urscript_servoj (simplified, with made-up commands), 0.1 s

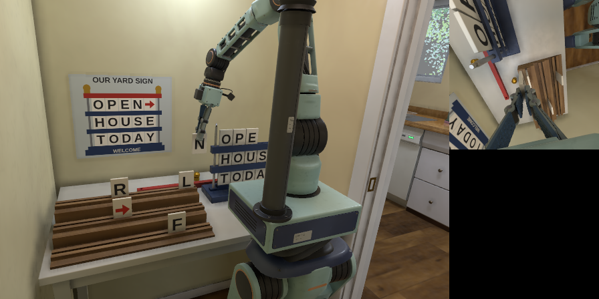R joints 4 11 17 114 11 53 -83, 430 144 295, 1 21 -98, -100 -1 -1, 7. Torso joints 434. Base. Camera -571 482 572, 87 -39 -30, -39 -92 6
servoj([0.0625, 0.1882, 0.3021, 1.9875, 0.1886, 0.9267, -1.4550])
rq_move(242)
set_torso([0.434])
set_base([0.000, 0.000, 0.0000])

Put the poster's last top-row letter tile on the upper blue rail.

servoj([0.1685, 0.1674, 0.2498, 1.9885, 0.2030, 0.9877, -1.6102])
rq_move(255)
